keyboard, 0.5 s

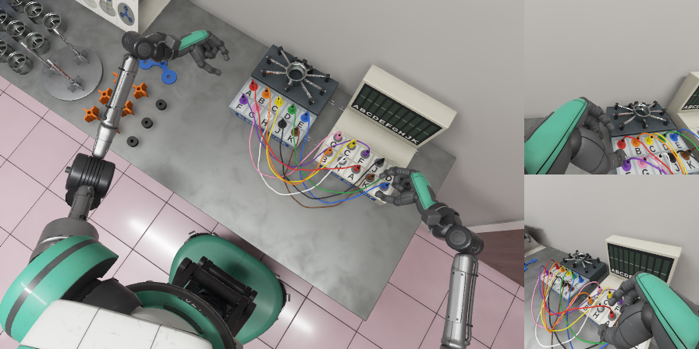R 295 831 159, -63 75 18, 27 -1 96, 19, tips 15 23 124, 15 70 125, 6 44 74, -10 40 67, -22 39 59. L -110 832 488, 59 75 -28, -43 0 -90, 18, tips 15 -24 124, 16 -70 125, 7 -43 74, -10 -40 66, -21 -39 59. Base. Camera 1877, 0 98 22, 100 0 0

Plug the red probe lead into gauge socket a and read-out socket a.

esc
